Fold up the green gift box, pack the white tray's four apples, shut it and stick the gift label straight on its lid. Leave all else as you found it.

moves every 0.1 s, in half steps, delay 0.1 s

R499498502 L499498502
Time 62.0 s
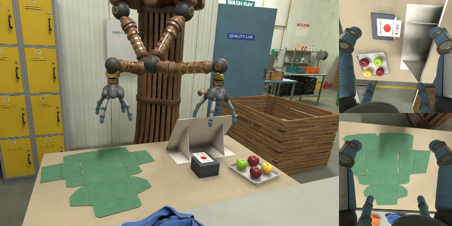C517 R425603568500600500594500465196t500390679i609500679m500609679r391500679e462539666 L567596556500600500406500535196t500610679i610500679m500390679r390500679e476532607

Le509510508
Le519526523
Le527536534
Le531536535
Le533534534
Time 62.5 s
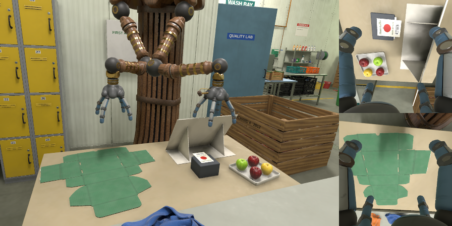C517 R425603568500600500594500465196t500390679i609500679m500609679r391500679e462539666 L567596556500600500406500535196t500610679i610500679m500390679r390500679e480538612

Le532532532
Le534532532
Le536530531
Le536526529
Le538524529
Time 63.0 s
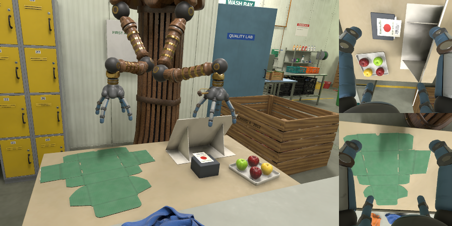C517 R425603568500600500594500465196t500390679i609500679m500609679r391500679e462539666 L567596556500600501406500535196t500610679i610500679m500390679r390500679e489547622

Le538522529
Le537520527
Le536518525
Le538516522
Le535514521
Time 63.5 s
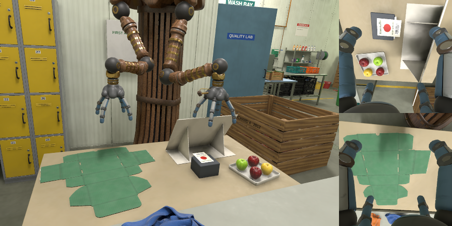C517 R425603568500600500594500465196t500390679i609500679m500609679r391500679e462539666 L567596556500600501406500535196t500610679i610500679m500390679r390500679e500553631

Le535512519
Le532510518
Le532510516
Le529508514
Le526506511
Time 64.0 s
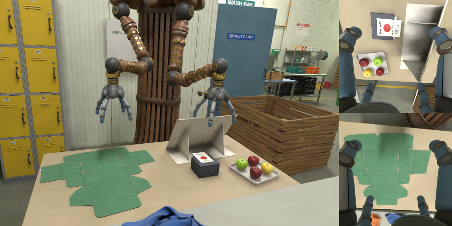C517 R425603568500600500594500465196t500390679i609500679m500609679r391500679e462539666 L567596556500600501406500535196t500610679i610500679m500390679r390500679e509557637

Le524504510
Le521504508
Le519504507
Le518502505
hold
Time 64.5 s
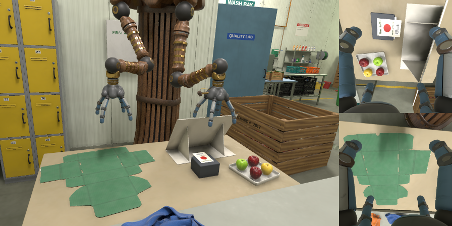C517 R425603568500600500594500465196t500390679i609500679m500609679r391500679e462539666 L567596556500600500406500535196t500610679i610500679m500390679r390500679e517559641

Le514502504
hold
Le516502504
hold
Le513500502
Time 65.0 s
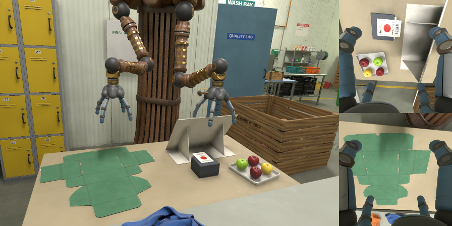C517 R425603568500600500594500465196t500390679i609500679m500609679r391500679e462539666 L567596556500600501406500535196t500610679i610500679m500390679r390500679e521559643

hold
Le511500503
hold
Le509500502
hold
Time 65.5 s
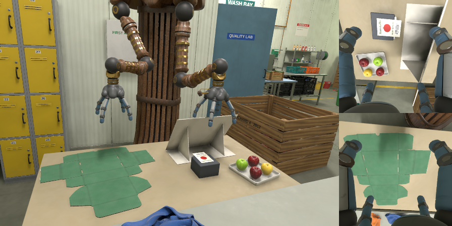C517 R425603568500600500594500465196t500390679i609500679m500609679r391500679e462539666 L567596556500600500406500535196t500610679i610500679m500390679r390500679e524560645

Le510500499
hold
hold
Le511500501
hold
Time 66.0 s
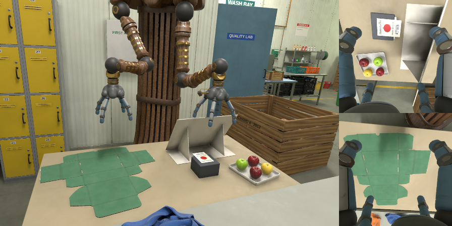C517 R425603568500600500594500465196t500390679i609500679m500609679r391500679e462539666 L567596556500600500406500535196t500610679i610500679m500390679r390500679e526560646

hold
Le509500502
hold
hold
Le510500499
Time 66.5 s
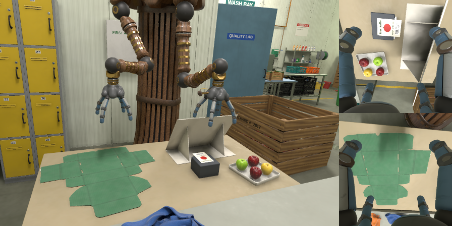C517 R425603568500600500594500465196t500390679i609500679m500609679r391500679e462539666 L567596556500600500406500535196t500610679i610500679m500390679r390500679e528560647

hold
hold
Le511498501
hold
hold
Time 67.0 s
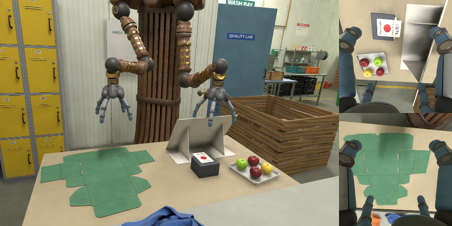C517 R425603568500600500594500465196t500390679i609500679m500609679r391500679e462539666 L567596556500600500406500535196t500610679i610500679m500390679r390500679e530560648

Le511500501
R492496500496500499500t500502500i498500500m500498500r502500500 L489496497497500503500t500498500i498500500m500502500r502500500
R444478473473504493500t500508500i493500500m500493500r507500500 L428482446478504517500t500492500i492500500m500508500r508500500
R388456443449510488500t500512500i488500500m500488500r512500500e469518501 L352464385457510531500t500488500i488500500m500512500r512500500
R353432433435512486500t500511500i489500500m500489500r511500500e462516492 L314440363449512538500t500489500i489500500m500511500r512500500
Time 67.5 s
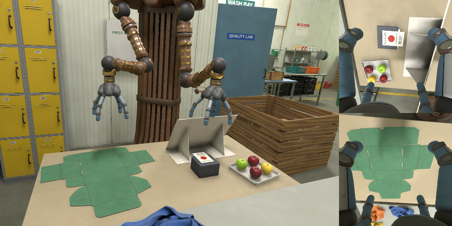C517 R417600563503599486593492464189t500396679i605500679m500605679r396500679e460540666 L556594547491599489407496537189t500604679i604500679m500396679r396500679e531560648

R343412433431512485500t500508500i489500500m500489500r511500500e457512481 L306420365446512543500t500492500i489500500m500511500r511500500
R339390443431512485500t500505500i489500500m500489500r511500500e454506470 L313400373442512544500t500495500i489500500m500511500r511500500
R340374451432514487500t500504500i489500500m500489500r511500500e450500456 L323386385442512544500t500496500i489500500m500511500r511500500
R344364466434514488500t500505500i489500500m500489500r511500500e447494447 L339378405446512543500t500494500i489500500m500511500r511500500
R351362481438512489500t500507500i489500500m500489500r511500500e443488440 L356374421449510540500t500493500i489500500m500511500r511500500
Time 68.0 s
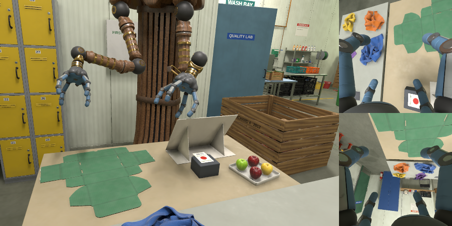C517 R375571544511572431585458469159t500408679i587500679m500587679r413500679e448542659 L503568510454572449416484553160t500592679i587500679m500413679r413500679e529559643

R355364495440510488500t500508500i489500500m500489500r511500500e437480435 L369372436451510537500t500492500i489500500m500511500r511500500
R356364505443510490500t500509500i489500500m500489500r511500500e432474430 L380372452454510534500t500491500i489500500m500512500r512500500
R362370513449510488500t500509500i489500500m500489500r511500500e430468431 L391374461456510534500t500491500i488500500m500512500r512500500e499494475
R431420522477506471500t500509500i489500500m500489500r511500500e456468444 L411400495468518526500t500491500i488500500m500512500r512500500
R519486530513500450500t500509500i488500500m500488500r512500500e493470462 L433434536482526516500t500491500i488500500m500512500r512500500
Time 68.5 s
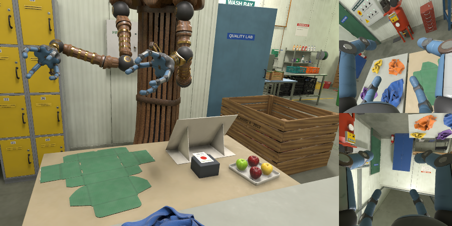C517 R338535543510531405576436487130t500421679i570500679m500571679r429500679e430536641 L469533494431530434428483568130t500579679i570500679m500430679r431500679e527557636

R567520530531494441500t500509500i488500500m500488500r512500500e510472470 L445450556487532512500t500491500i488500500m500512500r512500500
R579526529536492439500t500510500i488500500m500488500r512500500e506470469 L448454557490534509500t500490500i488500500m500512500r512500500
R562516526530492452500t500511500i487500500m500487500r513500500e500474473 L461464545492528507500t500488500i488500500m500512500r512500500
R539504518520494469500t500512500i487500500m500487500r513500500e498480478 L475478530495520504500t500488500i487500500m500513500r513500500
R525496515514494477500t500513500i487500500m500487500r513500500 L482486524497514503500t500488500i487500500m500513500r513500500
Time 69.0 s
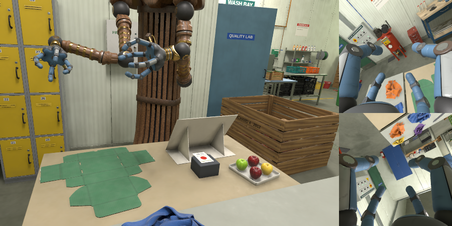C517 R354539550532543416539413470097t500436679i553500679m500553679r447500679e431529633 L455521507414518452450485585096t500563679i553500679m500448679r448500679e528556633

R523492516513494480500t500513500i487500500m500487500r513500500 L486486525497512503500t500487500i487500500m500513500r513500500
R526492517513496480500t500513499i487500499m500487499r513500499 L487484527497512503500t500487500i487500500m500513500r513500500
R526492517511496480500t500513499i487500499m500487499r513500499e481526522 L488482524497512503500t500487500i487500500m500513500r513500500
R530490516512496478500t500513500i487500500m500487500r513500500e456570565 L487482527497512503500t500487500i487500500m500513500r513500500
R533492521515496475500t500512500i488500500m500488500r512500500e444580581 L482482532497514503500t500487499i486500499m500513499r513500499
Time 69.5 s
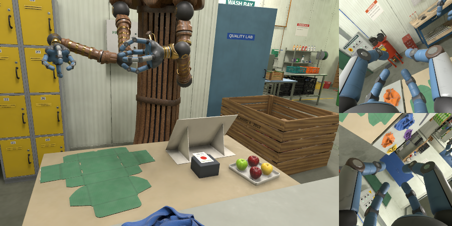C517 R362538554544546423523411460058t500456679i534500679m500534679r466500679e430529632 L451517513409514462460486591057t500543679i534500680m500467680r467500680e528556632

R534492523515496473500t500512500i488500500m500488500r512500500e443566575 L479480533497516503500t500487499i486500499m500514499r514500499
R536494523514494471500t500512500i488500500m500488500r512500500e446552564 L480478533497516503500t500487499i488500499m500512499r508500499
R538488522515494466500t500512500i494500500m500494500r506500500e445542556 L481478535497518503500t500489500i494500500m500506500r506500500
R543470525520494461500t500512500i494500499m500494499r506500499e435536555 L484476544495522504500t500489501i496500500m500504500r504500500
R548456530523494456500t500502499i496500498m500496498r504500498e432528551 L488474551495524506500t500500499i497500499m500503499r503500499
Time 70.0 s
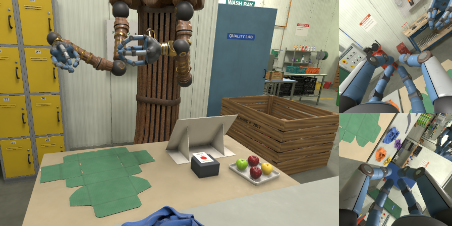C517 R373535559559544433500416445024t500475679i519500680m500519679r481500680e416546652 L446512523403510477475488596022t500524679i518500679m500482679r481500679e528555630

R554450536527492450500t500506496i486500493m500486493r514500493e441522542 L486470558493526506500t500494496i486500493m500514493r514500493
R559442539529492443500t500504500i499500500m500499500r501500500e455514532 L484466567493530506500t500496500i499500500m500501500r501500500
R557430538532492439500t500505498i495500497m500495497r505500497e470506517 L486462573492534507500t500493499i494500497m500506497r506500497
R547412532533490436500t500510495i488501492m500487492r512501492e470498503 L495464574492536507500t500489495i486499491m500514491r514499491
R539398526535490435500t500500501i503500502m500503502r497500502e465498500 L502466577492536507500t500500501i504500502m500496502r497500502
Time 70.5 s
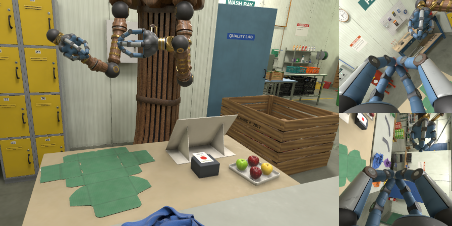C517 R389518569581526448468445423009t500483677i512500676m500512676r488500676e402552663 L442503541400504503503494600009t500516677i512501677m500488677r488500677e529554628

R535394525535490435500t500500501i498501500m500498500r502501500e464502511 L504466576492536507500t500501501i501499501m500499501r499499501
R530420525535492450500t500498502i502501502m500501501r498501502e476502509 L499480569493532498500
R524486518535492490500t500500502i504501502m500503502r496501502e475496501 L494518550493524475500t500500501i504499501m500497501r497499501
R517534510531492520500t500502499i497500498m500496498r503500498e468492497 L492544529493516460500
R507540508524496524500t500500501i503500501m500503501r497500501e467492495 L498540515494510464500
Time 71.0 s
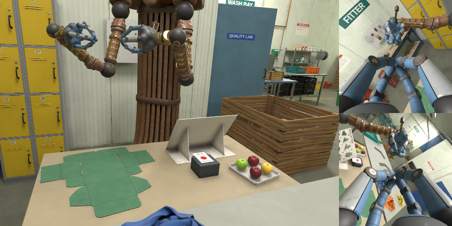C517 R398502574590515460461487409011t500484678i514500678m500514678r486500678e394552665 L442502559405514529529499596011t500516678i514500678m500486678r486500677e530552622

R503530510516496520500e470494496 L505530509494506473500r498500501
R501522510514496519500e459494504 L507524510495506476500i500500501
R500522513516496518500e449492511 L508522512496506478500
R496520514516498518500e445490512 L509520510496506478500
R492518515513498517500e443488512 L512518507496504478500e519482472
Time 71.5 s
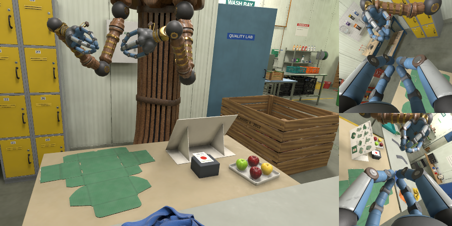C517 R399511577586539468466496406013t500484679i515500678m500516679r485500678e384550666 L444511561414538534534495594013t500516679i516500679m500484679r484500679e531549616

R492518517513496517500e441486513 L514516506496504478500e527480471
R494516516515496516500e443484511 L514518506496504478500e525480470
R494516514515498516500e442482509 L514518506496506478500e523480470
R489516520516496518500e431476512 L521516506495506476500e528476467
R483514526517496522500e418466513 L528516504494506473500e535470463
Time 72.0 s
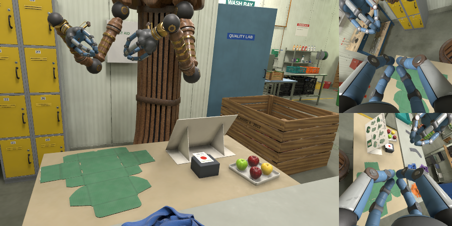C517 R396517581579556477469504405013t500484679i515500678m500516679r485500678e369547671 L448517563425556535537492592013t500516679i516500679m500484679r484500679e537545610

R479514529519496523500e414458513 L531516506493508471500e538464460
R475526522518496526500e414454513 L530524497491506469500e546458457
R463550502513498536500e415450515 L528548475484502467500e562450457
R452566487507500544500e413442517 L529568456477500463500e574438455
R446568480505502544500e409430516 L533568449472498462500e579424450
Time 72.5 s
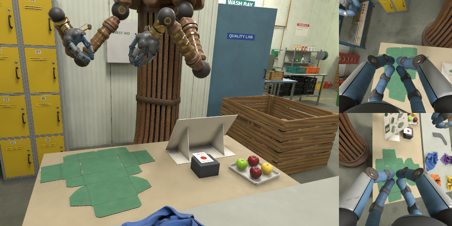C517 R387528584560579488469510406013t500484679i515500678m500516679r485500678e346536676 L456528559447579530538490592013t500516679i516500679m500484679r484500679e550535600

R441560482505502544500e407418511 L535560448473498464500e575410445
R437550485503502545500e411406501 L539550447475498464500e561408445
R445538489503502539500e436422494 L535536454476498469500e529434458
R468518497500500521500e472462491 L518516476487498483500
R492502500500500506500 L505502496
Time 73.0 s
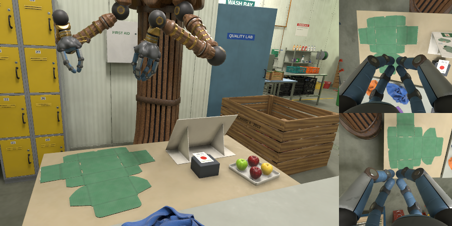C517 R370544580525596491465501406013t500484679i515500678m500516679r484500678e323515679 L467543544475596510535499594013t500516679i516500679m500484679r484500679e568514587

L501498504498500501500
hold
L501498504
hold
R503498503 L501496504
hold
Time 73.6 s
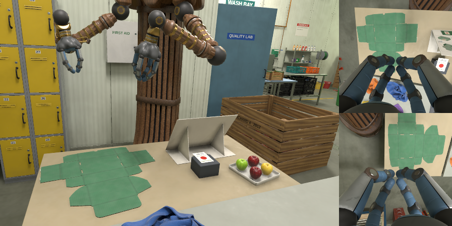C517 R370544580524597491465500406013t500484679i515500678m500516679r484500678e322514678 L467543544476597509535500594013t500516679i516500679m500484679r484500679e568514587

R503498503
hold
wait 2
B500498502
B501493506
L499498504 B502486512
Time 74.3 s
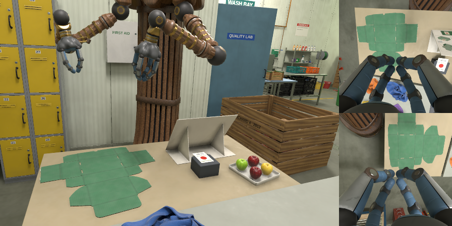C517 R370543580524597491465500406013t500484679i515500678m500516679r484500678e322514678 L467543544476597509535500594013t500516679i516500679m500484679r484500679e568514587

B503479517
B504472522
B505466527
B506461532
B507456536
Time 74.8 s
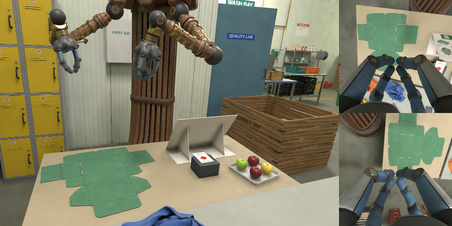C517 R367543575525597493472500404013t500484679i515500678m500516679r484500678e312514670 L466543547475597507528500596013t500516679i516500679m500484679r484500679e563514597

R501498502 B508452540
B509448544
B510444547
B510441549
B510439550
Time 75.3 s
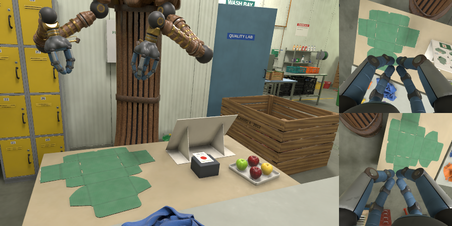C517 R362543564526597497488500401013t500484679i515500678m500516679r484500678e292514648 L465543552474597503512500599013t500516679i516500679m500484679r484500679e552514617

B511438552
B511437553
B511437553
B511437552
B511438551
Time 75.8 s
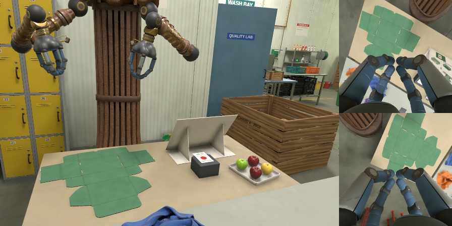C517 R358543549526597503509500400013t500484679i515500678m500516679r484500678e273514618 L460543558474597497491500600013t500516679i516500679m500484679r484500679e533514640

B511440550
B510443548
B509446545
B508450541
B507455538
